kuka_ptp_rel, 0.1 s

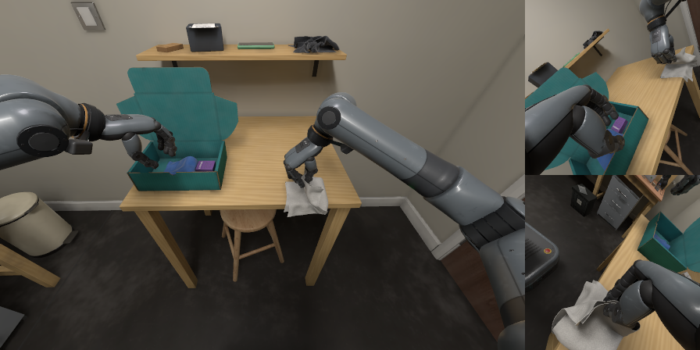R joints 57 52 -40 105 91 -89 -33, 549 -115 846, 1 -23 -97, -1 97 -23, 0, tips 16 34 123, 24 48 124, 6 46 124, -13 48 121. L joints 133 114 -125 136 96 -39 12, 512 243 967, 18 -12 -98, -81 55 -21, 29, tips 17 -24 123, 26 -70 125, 6 -69 125, -15 -69 121. Torso joints 488. Base. Head 0 42. Camera 134 0 1249, 74 0 -67, 0 -100 0

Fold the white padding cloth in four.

R: PTP_REL {A1 0.23, A2 -0.53, A3 -1.01, A4 0.07, A5 -1.16, A6 0.00, A7 0.53}
L: PTP_REL {A1 0.01, A2 0.02, A3 0.02, A4 0.05, A5 -0.05, A6 -0.03, A7 0.06}
L: GRIP(28.9)
